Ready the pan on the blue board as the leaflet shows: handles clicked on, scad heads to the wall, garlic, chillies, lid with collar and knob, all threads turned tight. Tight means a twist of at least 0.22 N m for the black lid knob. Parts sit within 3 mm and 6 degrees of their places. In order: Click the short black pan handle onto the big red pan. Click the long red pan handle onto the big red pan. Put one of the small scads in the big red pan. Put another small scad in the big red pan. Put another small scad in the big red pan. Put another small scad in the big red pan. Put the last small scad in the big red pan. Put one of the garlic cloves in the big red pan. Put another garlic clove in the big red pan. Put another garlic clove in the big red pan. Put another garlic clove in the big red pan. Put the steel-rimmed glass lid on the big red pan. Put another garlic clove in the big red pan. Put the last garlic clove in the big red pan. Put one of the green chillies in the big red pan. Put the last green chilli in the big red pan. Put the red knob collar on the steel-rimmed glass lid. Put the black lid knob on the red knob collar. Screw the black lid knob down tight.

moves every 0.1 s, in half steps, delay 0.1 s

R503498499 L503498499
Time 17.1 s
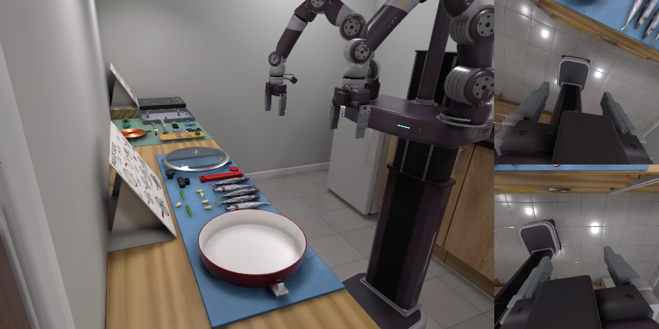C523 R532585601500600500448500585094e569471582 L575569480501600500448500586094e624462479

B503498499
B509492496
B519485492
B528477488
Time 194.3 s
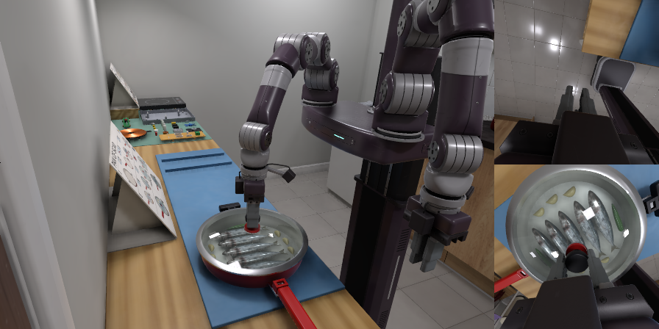C523 R505616427500600500508500600038e529511472 L585603372500600501464499593015e591483402

R503506503501614498500
R503506503500616500500
R503506503500616500500
R503506503500616500500
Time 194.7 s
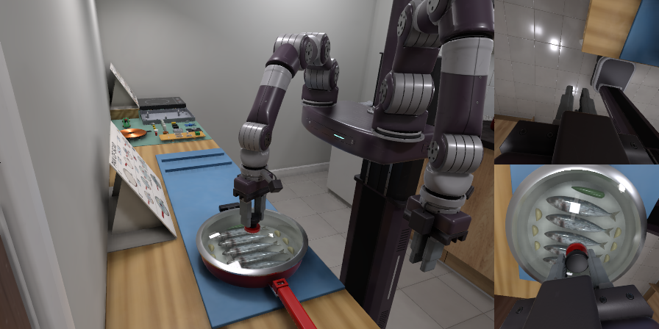C523 R505616427500600500579500562038e529511472 L585603372500600501464499593015e591483402

R503506503500618500500
R501506503500616500500
R501506503500590500500
R501506503500546500500
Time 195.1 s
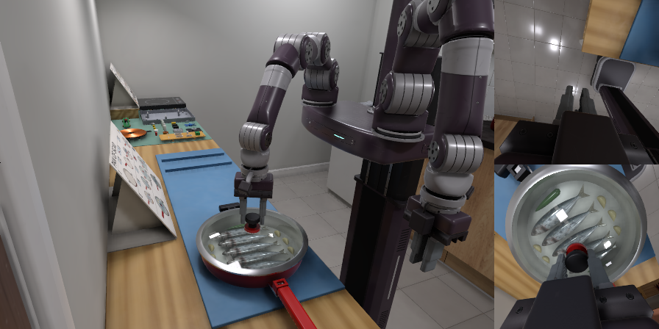C523 R505616427500600500599500484038e529511472 L585603372500600501464499593015e591483402

hold
hold
hold
R501502503500500500510
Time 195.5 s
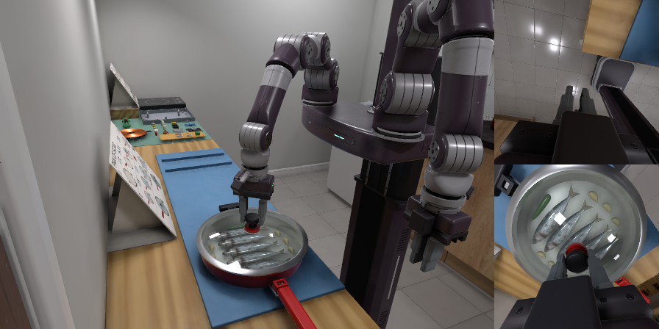C523 R505616427500600500596500473038e529511472 L585603372500600501464499593015e591483402

R501500503500492500500
R501498503500454500500
R501496503500414500500
R501496503500392500500
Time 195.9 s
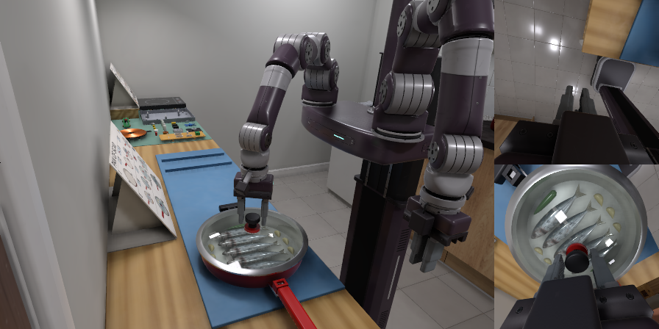C523 R505616427500600500600500494048e529511472 L585603372500600501464499593015e591483402

R501498503500388500500
R501498503500388500500
R501498503500386500500
R501498503501386498500
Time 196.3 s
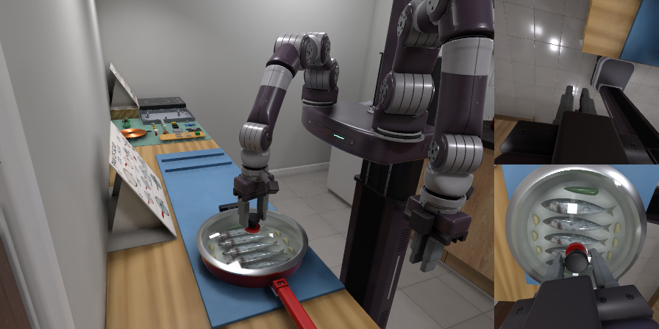C523 R505616427500600501573500568048e529511472 L585603372500600501464499593015e591483402

R501498503501388498500
R501498503498388499500
R501498503498388499500
R501498504500388500500
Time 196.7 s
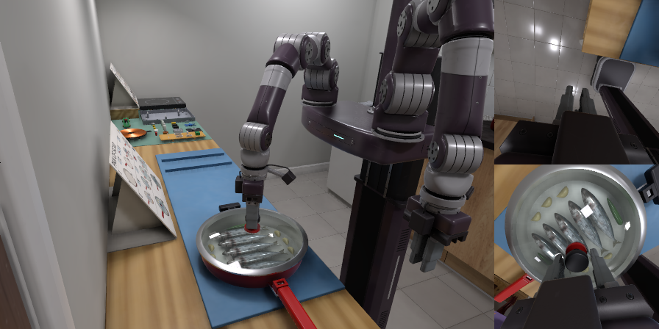C523 R505616427500600500500500600048e529511472 L585603372500600501464499593015e591483402

R501498503500388500500
R501498503500388500500
R501500503500386500500
R501500503500386500500
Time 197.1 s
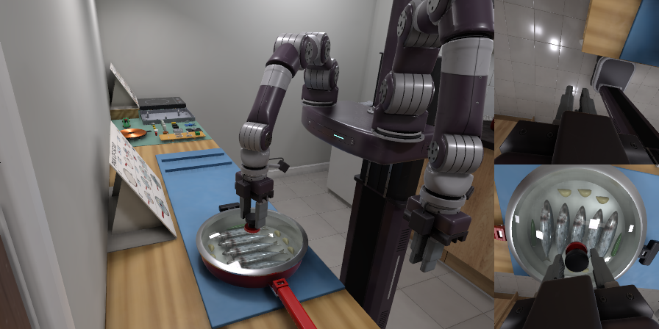C523 R505616427500600500427500569048e529511472 L585603372500600501464499593015e591483402

R501498503500396500500
R501498503500432500500
hold
R501498503
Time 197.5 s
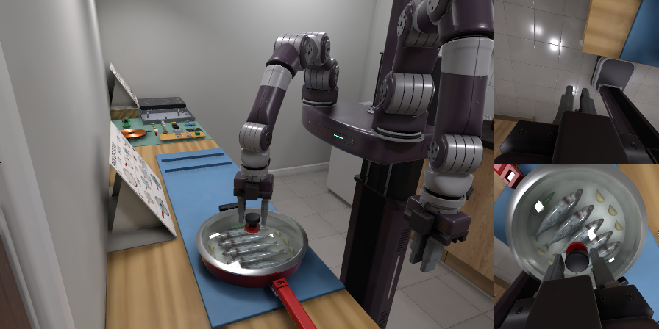C523 R505616427501600500401500515048e529511472 L585603372500600501464499593015e591483402

hold
R501498503500500500482
hold
hold
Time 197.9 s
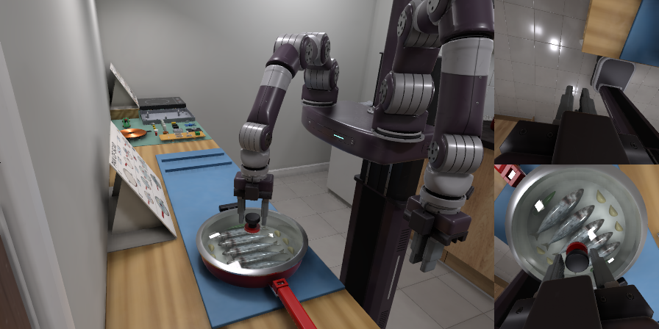C523 R505616427501600501401500515039e529511472 L585603372500600501464499593015e591483402

hold
R501498503500508500500
R501502503500546500500
R501504503500588500490
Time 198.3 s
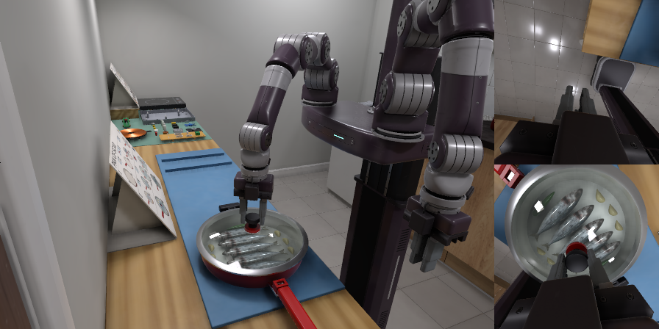C523 R505616427501600501402500520038e529511472 L585603372500600501464499593015e591483402

R501508504500608500500
R499510504500612500500
R499512504500614500500
R499512504500614500500
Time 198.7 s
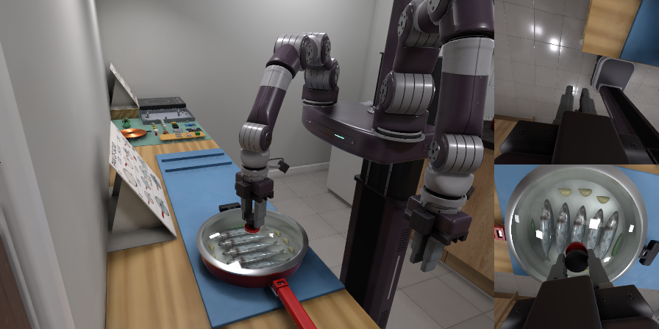C523 R505616427501600500443500582038e529511472 L585603372500600501464499593015e591483402

R499512504500614500500
R499512504500614500500
R499512504502614501500
R501512504502616501500
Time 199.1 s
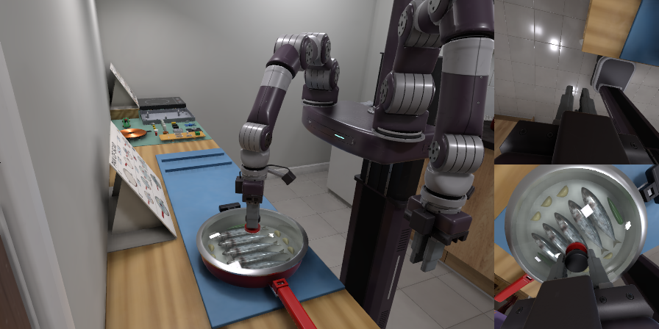C523 R506617427501600500521500598038e529512472 L585603372500600501464499593015e591483402

R501510504502614501500
R500510506500614500500
R500510506500612500500
R500510506500614500500
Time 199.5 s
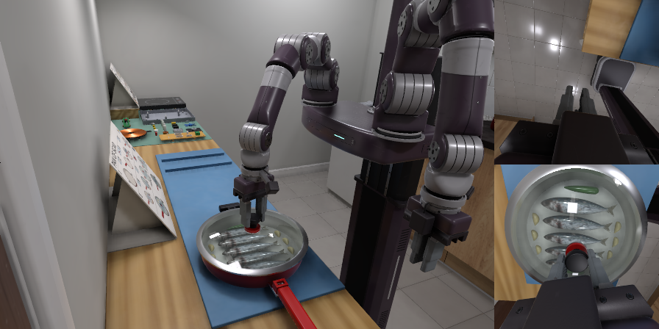C523 R505617427501600500585500552038e529511472 L585603372500600501464499593015e591483402

R500510506502616501500
R500510506502608501500
R501510504500572500500
R503508505500530500500
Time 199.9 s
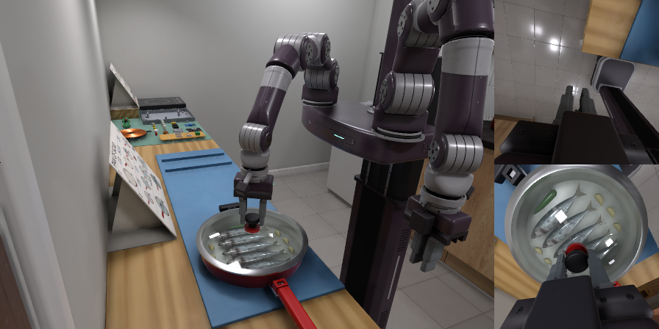C523 R505617427500600500598500478039e529512472 L585603372500600501464499593015e591483402

R503508505
hold
R503508505501502498510
R503502505
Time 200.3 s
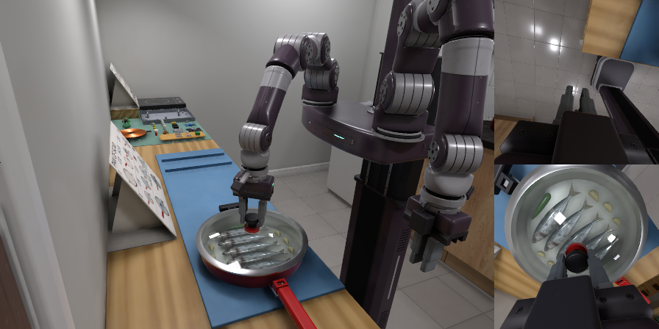C523 R505617427500600500596500474038e529512472 L585603372500600501464499593015e591483402

R501494504500494500500
R501488503500456500500
R503494503500414500500
R501496503500390500500
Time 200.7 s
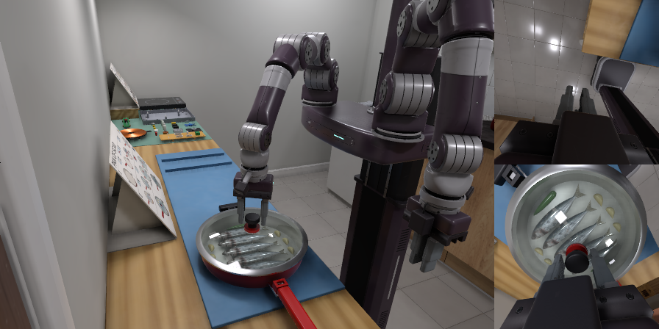C523 R505616427501600501600499493048e529511472 L585603372500600501464499593015e591483402

R501498503498386499500
R501498503498386499500
R501500503500396500500
R501498503500434500500
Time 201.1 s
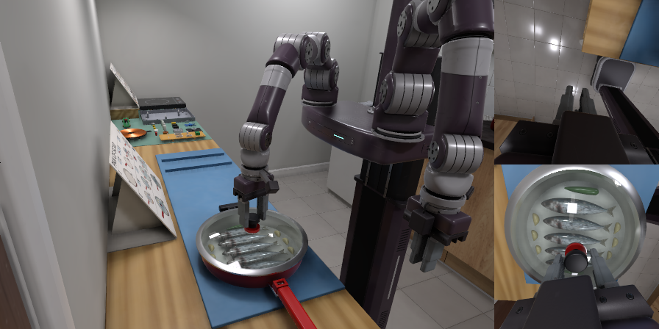C523 R505616427500600500574500568048e529511472 L585603372500600501464499593015e591483402

R501498503500474500500
R501498503500496500500
hold
R501498503500500500482
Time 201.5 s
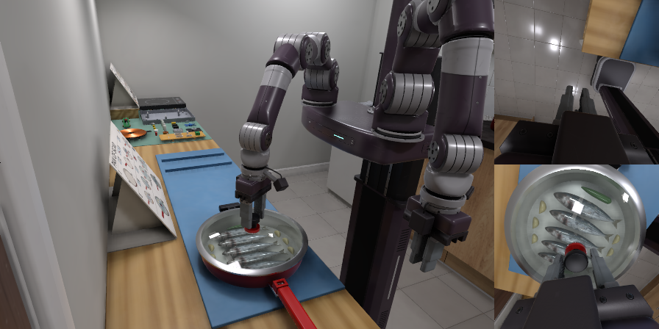C523 R505616427500600501558499581048e529511472 L585603372500600501464499593015e591483402

hold
hold
hold
R501500503500508500500
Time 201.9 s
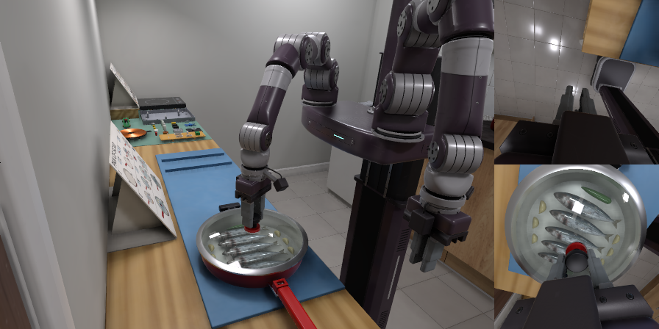C523 R505616427500600501558499582038e529511472 L585603372500600501464499593015e591483402

R501502503500546500500
R501506504500588500500
R501510504500612500500
R501512504500618500500
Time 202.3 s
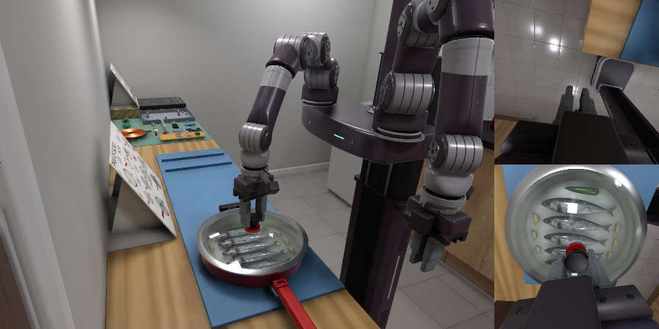C523 R505617427501600501585499552039e529511472 L585603372500600501464499593015e591483402

R501512504500616500500
R501510504500610500500
R503510505500570500500
hold
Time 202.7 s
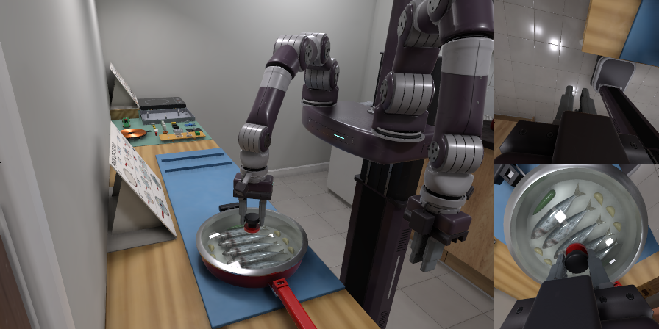C523 R505617427501600500597499477039e529512472 L585603372500600501464499593015e591483402

R503510505502504501500
hold
hold
R503502505500502500510
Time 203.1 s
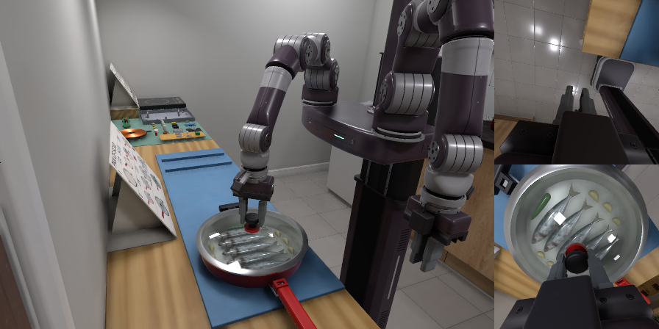C523 R505617427500600500596500474038e529512472 L585603372500600501464499593015e591483402

R503494505500494500500
R501490503500456500500
R501492503500414500500
R501496503500392500500
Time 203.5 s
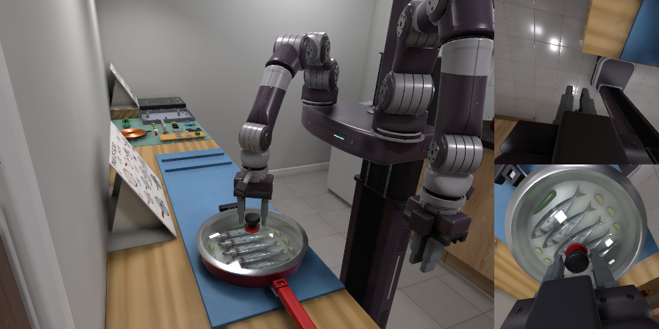C523 R505617427501600500600499494048e529511472 L585603372500600501464499593015e591483402

R501498503500388500500
R501498503500388500500
R501500503500396500500
R501498503500434500500
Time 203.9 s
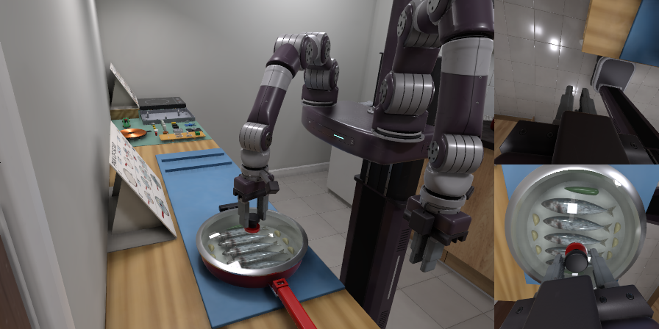C523 R505616427500600501574500567048e529511472 L585603372500600501464499593015e591483402

R501498504500472500500
hold
hold
R501498503500502500482
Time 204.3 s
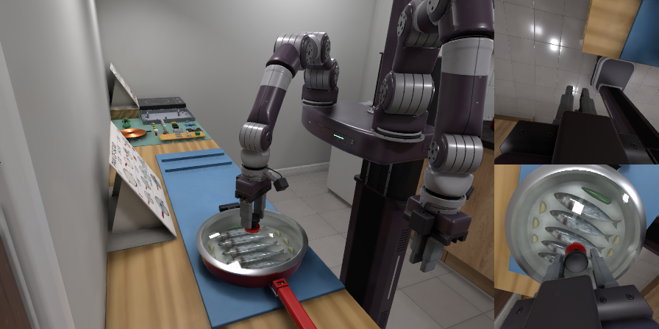C523 R505616427500600501558499582048e529511472 L585603372500600501464499593015e591483402

hold
R501500503
hold
R501500503498508499500
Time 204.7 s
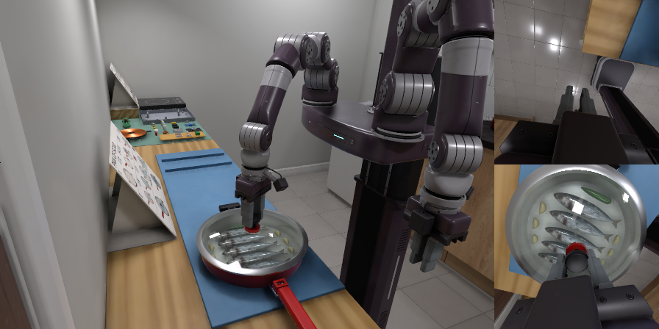C523 R505616427500600501558499581038e529511472 L585603372500600501464499593015e591483402

R501504503498544499500
R501508503500586500500
R501510503500612500500
R501514503500616500500
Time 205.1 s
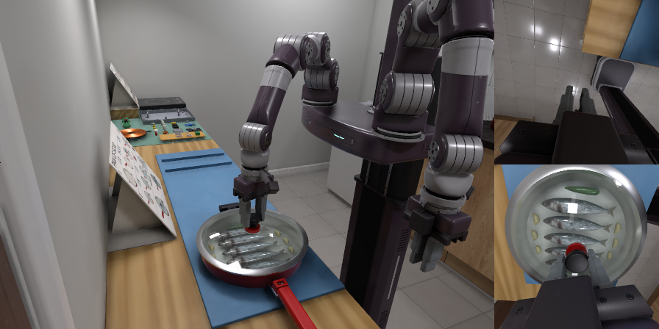C523 R505617427500600500585500552039e529511472 L585603372500600501464499593015e591483402

R503514505500614500500
R502512507502606501500
R503512505503572499500
hold
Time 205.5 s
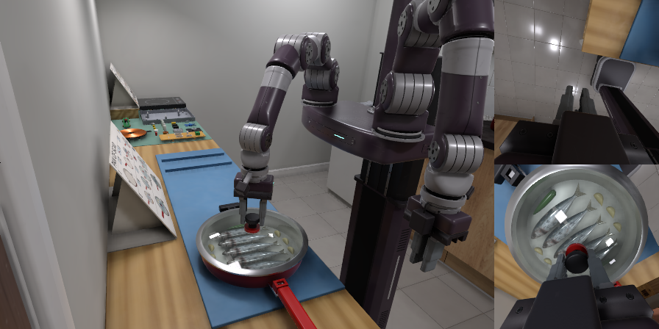C523 R505617427500600500598500478039e529512472 L585603372500600501464499593015e591483402

hold
hold
R503512505500506500500
R503514505500510500500
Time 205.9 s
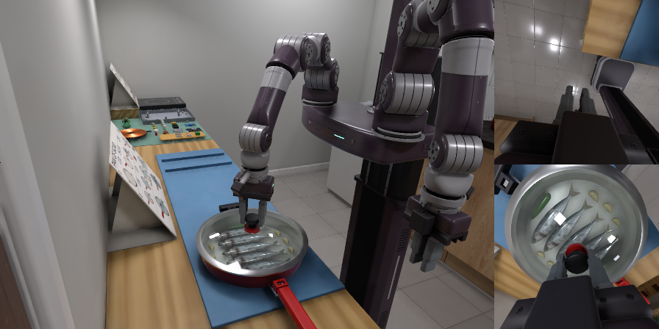C523 R505617427500600500597500474038e529512472 L585603372500600501464499593015e591483402

R502514507501512498500
R502512507501512498500
hold
hold
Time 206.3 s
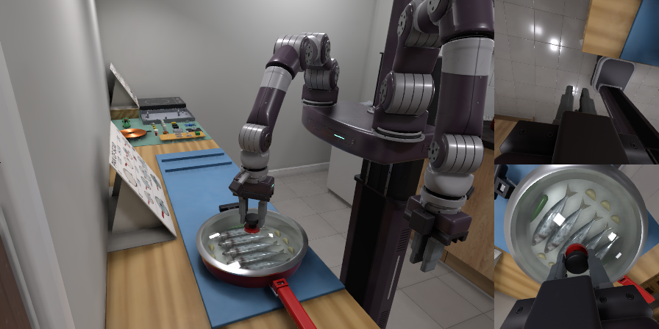C523 R505617427500600500595500468039e529512472 L585603372500600501464499593015e591483402

R502502507
R502494507502504501512
R501492504
R501492503500502500500
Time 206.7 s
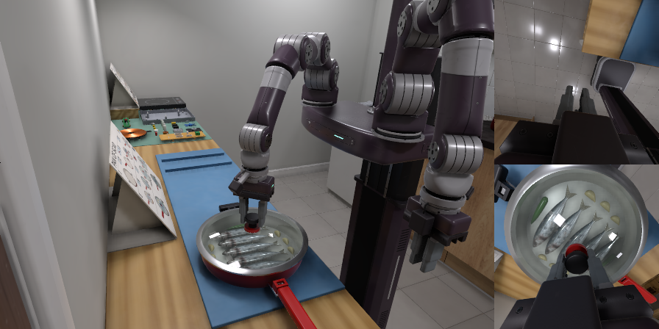C523 R505617427500600500594500467050e529511472 L585603372500600501464499593015e591483402

R503496503
hold
hold
R501496503500498500500
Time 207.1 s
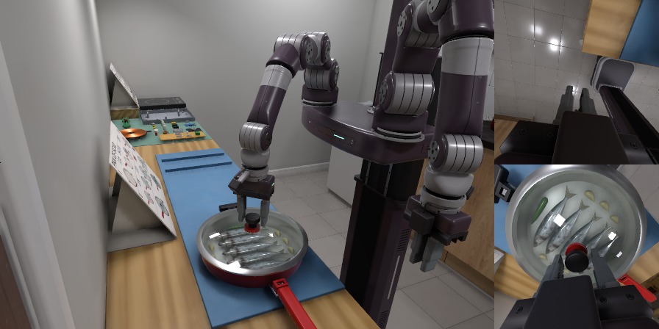C523 R505616427500600500594500466050e529511472 L585603372500600501464499593015e591483402

R503484503500494500500
R507470504500484500500
R515456507500456500500
R523444512500426500510
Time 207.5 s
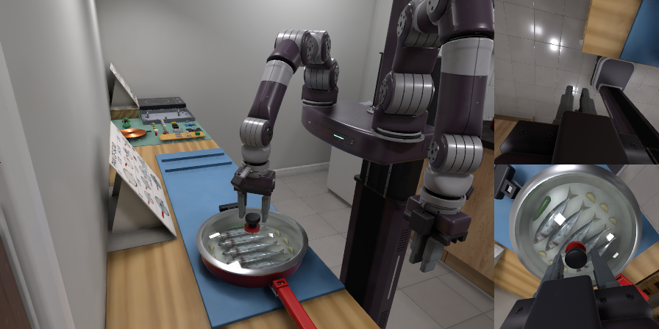C523 R506612427500600501597500475050e530509473 L585603372500600501464499593015e591483402

R531438514500408500500
R533438515500402500500
R533438515500400500500
R533440515501398498500
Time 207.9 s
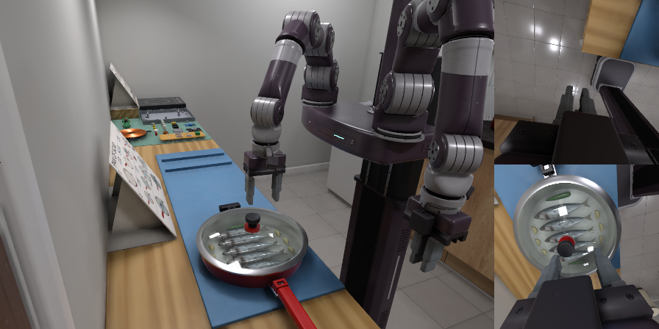C523 R512600430500600500592500539060e534497476 L585603372500600501464499593015e591483402

R534440513501398498500
R534444513501400498500
R535458516500398500500
R535476516502398501500
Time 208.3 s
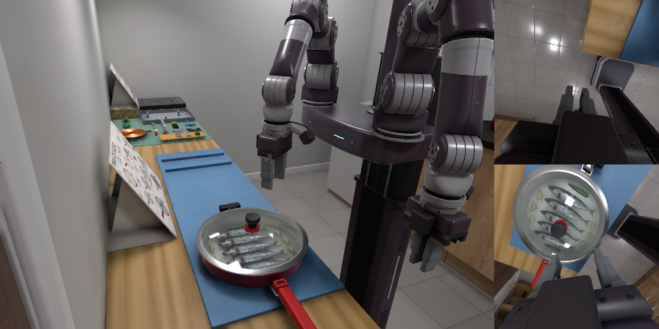C523 R519589432500600500543500590060e539487481 L585603372500600501464499593015e591483402

R533490515503402499500
R531496514503408499500
R523498512501432498500
R514498509500458500500
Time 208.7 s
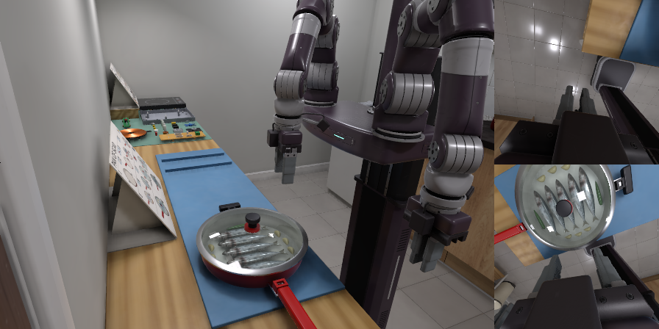C523 R525587435500600500476500597060e543483483 L585603372500600501464499593015e591483402

R505498504500482500500
hold
R501498503
hold
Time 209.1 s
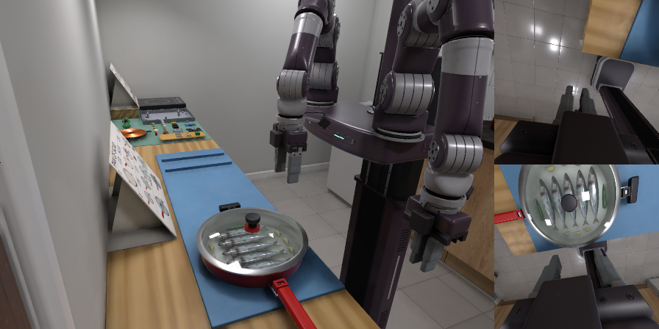C523 R526587435500600500464500593060e544482483 L585603372500600501464499593015e591483402

hold
hold
hold
hold
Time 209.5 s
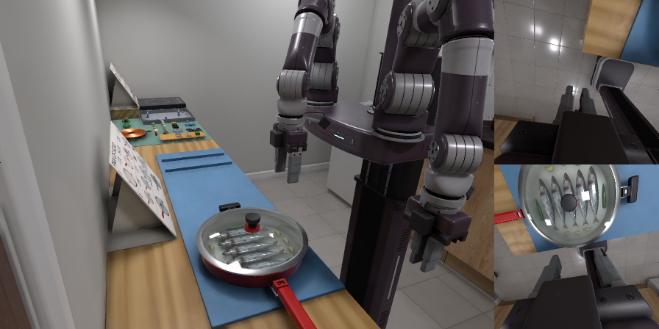C523 R526587435500600500465500593060e544482484 L585603372500600501464499593015e591483402

hold
hold
hold
hold
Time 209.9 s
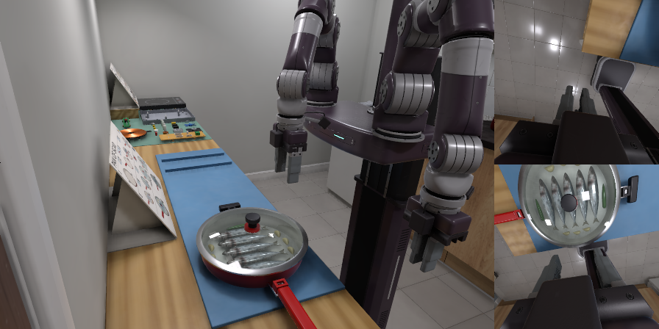C523 R526587435500600500465500594060e544482483 L585603372500600501464499593015e591483402

hold
hold
hold
hold
